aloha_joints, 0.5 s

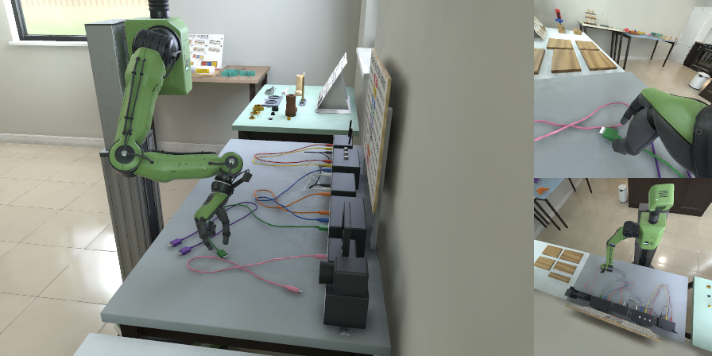R joints -16 38 108 -112 153, 278 -475 33, 23 -30 -93, -79 -62 0, 18, tips 15 23 124, 15 70 126, 6 43 74, -10 41 66. Torso joints 763. Base. Camera 451 -1450 663, -3 91 -41, 100 4 0
[-0.275, 0.658, 1.880, -1.957, 2.678, 0.19, 0.015, 0.023, 0.124, 0.015, 0.070, 0.126, 0.006, 0.043, 0.074, -0.010, 0.041, 0.066, 0.763, 0.000, 0.000, 0.000]

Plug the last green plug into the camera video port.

[-0.236, 0.641, 1.817, -1.942, 2.653, 0.08, 0.015, 0.027, 0.124, 0.015, 0.066, 0.125, 0.006, 0.044, 0.074, -0.010, 0.040, 0.066, 0.763, 0.000, 0.000, 0.000]
